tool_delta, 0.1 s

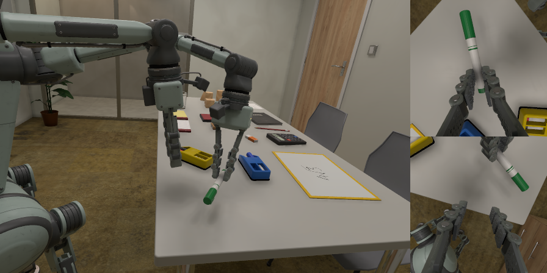R -48 229 494, 14 99 4, 26 0 -96, 44. L 68 275 516, -7 98 -18, -94 0 34, 14. Camera 352, 3 35 94, 100 -10 0

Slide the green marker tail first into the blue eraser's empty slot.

R500500500 L498503499492500539486
